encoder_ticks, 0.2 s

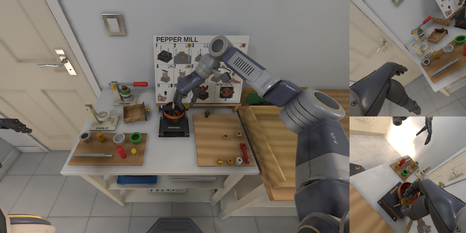R joints 20 86 -76 54 113 -87 -70, 550 -47 155, 0 0 -100, -26 97 0, 25, tips 15 26 125, 24 68 126, 6 66 125, -10 40 66, -21 39 59. L joints -81 -59 137 108 74 -103 -12, 328 479 197, 0 0 -100, -100 0 0, 96, tips 15 12 123, 21 -106 124, 4 -106 125, -13 -107 122, -28 -104 102. Torso joints 560. Base. Head 0 49. Camera 112 1 579, 66 0 -75, 0 -100 0
2276,3024,1184,2667,3336,1061,1248,25,15,26,125,24,68,126,6,66,125,-10,40,66,-21,39,59,1130,1380,3607,3280,2886,874,1916,96,15,12,123,21,-106,124,4,-106,125,-13,-107,122,-28,-104,102,560,0,0,2048,2049,2602

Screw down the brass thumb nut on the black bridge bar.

2189,3046,1167,2523,3370,933,1033,26,15,27,125,24,68,126,6,68,125,-10,40,66,-21,39,59,1131,1381,3607,3281,2886,873,1916,96,15,12,123,21,-106,124,4,-106,125,-13,-107,122,-28,-104,102,561,0,0,2048,2051,2602
